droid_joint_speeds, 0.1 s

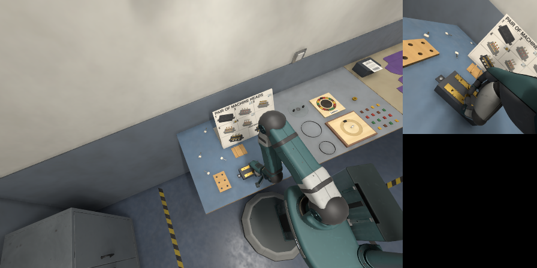R joints 68 64 142 -63 5, 196 -284 54, 5 2 -100, 32 -95 0, 2, tips 18 33 107, 18 57 108, 6 44 65. Torso joints 878. Base. Camera 409 46 1205, 6 -50 -87, -98 12 -13

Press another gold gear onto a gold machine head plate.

[0.00, 0.10, -0.05, -0.06, 0.00, 1.00, 0.000, 0.000, 0.000, 0.000, 0.000, 0.000, 0.000, 0.000, 0.000, 0.000, 0.000, 0.000, 0.00]
